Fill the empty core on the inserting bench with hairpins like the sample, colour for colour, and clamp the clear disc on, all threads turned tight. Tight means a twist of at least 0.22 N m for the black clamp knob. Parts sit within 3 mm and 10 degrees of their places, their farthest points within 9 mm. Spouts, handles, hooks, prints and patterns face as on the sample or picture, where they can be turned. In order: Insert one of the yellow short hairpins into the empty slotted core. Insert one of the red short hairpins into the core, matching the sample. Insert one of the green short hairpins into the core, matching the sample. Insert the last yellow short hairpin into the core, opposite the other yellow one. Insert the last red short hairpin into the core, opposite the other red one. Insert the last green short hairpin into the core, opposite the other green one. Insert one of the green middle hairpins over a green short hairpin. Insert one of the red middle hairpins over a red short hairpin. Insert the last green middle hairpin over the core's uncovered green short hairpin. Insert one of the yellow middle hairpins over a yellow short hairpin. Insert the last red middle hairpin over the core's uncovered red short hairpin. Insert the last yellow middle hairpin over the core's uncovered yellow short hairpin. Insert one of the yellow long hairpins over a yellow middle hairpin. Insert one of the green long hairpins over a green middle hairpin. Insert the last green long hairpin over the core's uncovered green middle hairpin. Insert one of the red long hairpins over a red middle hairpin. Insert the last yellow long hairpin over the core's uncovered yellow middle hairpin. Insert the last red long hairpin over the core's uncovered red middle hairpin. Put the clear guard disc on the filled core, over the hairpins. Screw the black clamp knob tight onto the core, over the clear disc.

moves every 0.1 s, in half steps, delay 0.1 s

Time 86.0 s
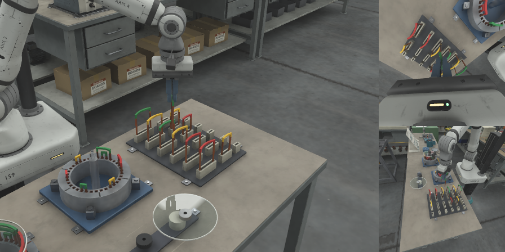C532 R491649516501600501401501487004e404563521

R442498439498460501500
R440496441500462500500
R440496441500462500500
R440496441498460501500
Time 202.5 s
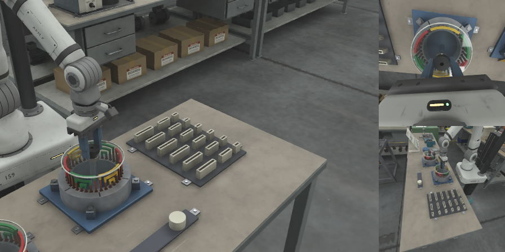C532 R440669479501600500443501418039e376555514

R500498500500614500500
R500498500500614500500
R500498500500614500500
R500498500500614500500
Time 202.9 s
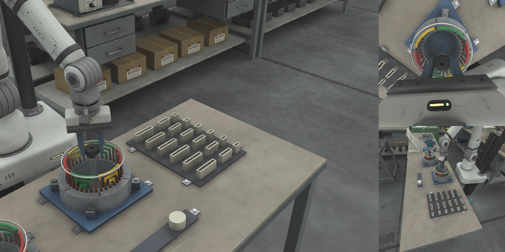C532 R440670479501600500401501485039e376555514

R500498500500614500500
R500498500500612500500
R500498500500612500500
R500498500500614500500
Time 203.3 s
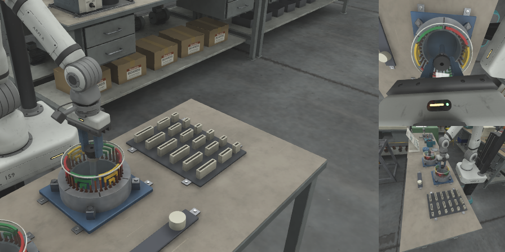C532 R440670479501600500421501561039e376555514

R500498500500614500500
R500498500500614500500
R500498500500604500500
R500498500500588500500
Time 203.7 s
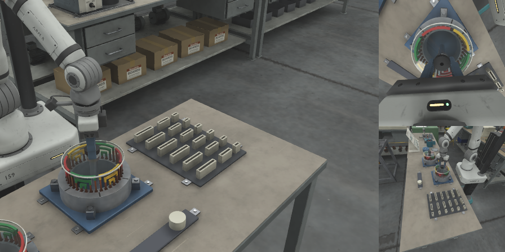C532 R440670479501600500489500599039e376555514

R500498500500560500500
R500498500500528500500
hold
hold
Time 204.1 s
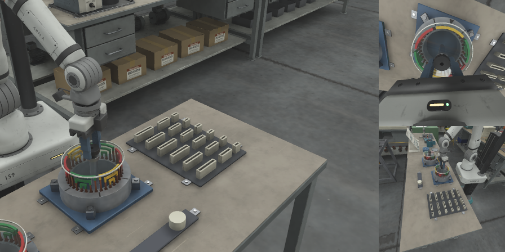C532 R440670479501600500533500594039e376555514

R500498500500500500500
hold
R500498500500500500510
hold
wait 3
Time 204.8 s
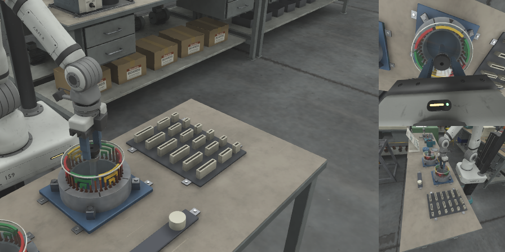C532 R440669479501600500533500594049e376555514

hold
R500500500500486500500
R500500500500460500500
R500498500500430500500
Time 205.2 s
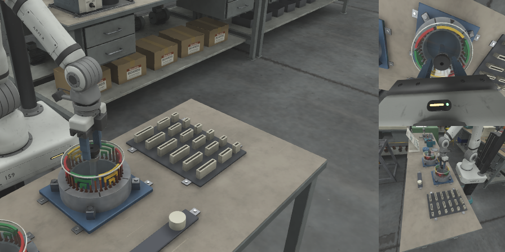C532 R440669479501600500527500596049e376555514

R500498500500406500500
R500500500500392500500
R500500500500388500500
R500500500500386500500
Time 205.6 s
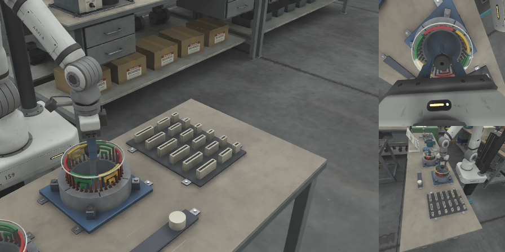C532 R440669479501600500461500592049e376555514

R500500500500386500500
R500500500500386500500
R500500500500388500500
R500500500500388500500
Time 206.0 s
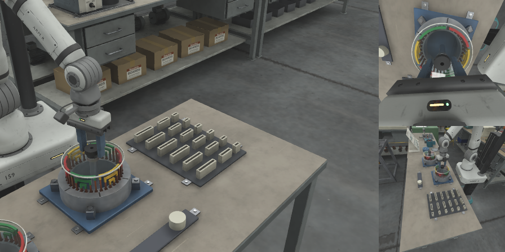C532 R440669479501600500406501535049e376555514

R498500501500386500500
R500498500501386502500
R500498500500386500500
R500500500500386500500
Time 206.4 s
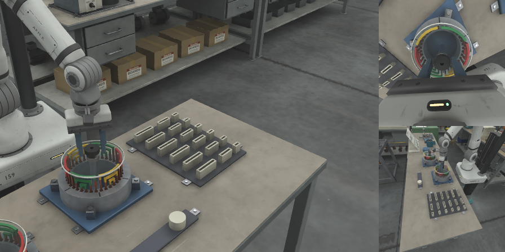C532 R440669479501600500410501457049e376555514

R500500500500386500500
R500500500500388500500
R500500500500388500500
R500500500500386500500
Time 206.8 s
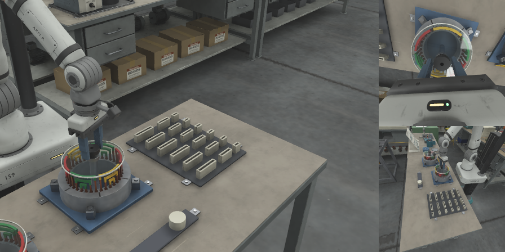C532 R440669479501600500468501405049e376555514

R500500500500386500500
R500500500500386500500
R500500500500386500500
R500498500499386498500
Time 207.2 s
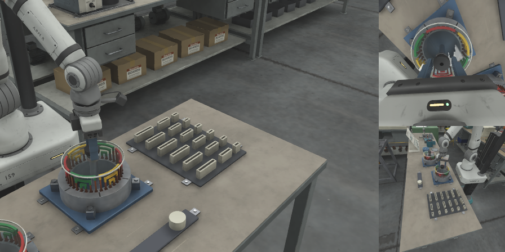C532 R440669479501600501547500412049e376555514

R500500500499386498500
R498500501500396500500
R500500500500414500500
R500500500500442500500
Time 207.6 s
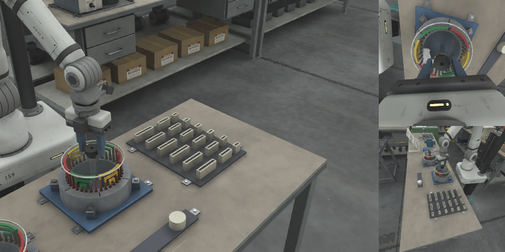C532 R440669479501600500595500469049e376555514

R500498500500472500500
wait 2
R500500500500500500460
R500500500500500500460
R500500500500500500460
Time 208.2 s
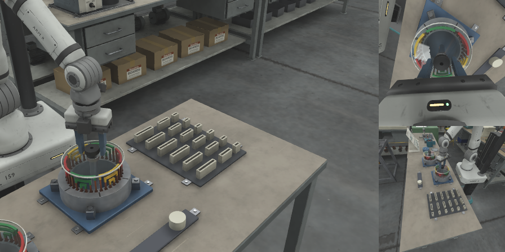C532 R440669479501600500599499487049e376555514

R500500500500502500460
R502500499499500498461
R502500499500500500500
R502500499500514500500
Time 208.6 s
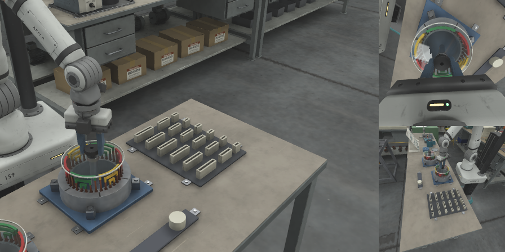C532 R440669479501600500599499487039e376555514

R502500499499540498500
R502500499500570500500
R500500500500596500500
R500500500500608500500
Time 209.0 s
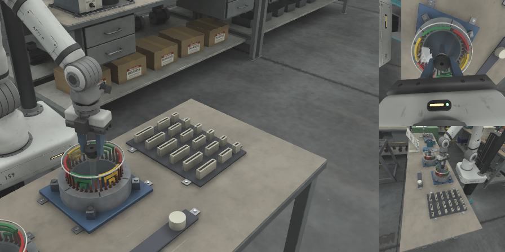C532 R440669479500600501592500462039e376555514

R500500500500612500500
R500500500500614500500
R500500500500614500500
R500500500500614500500
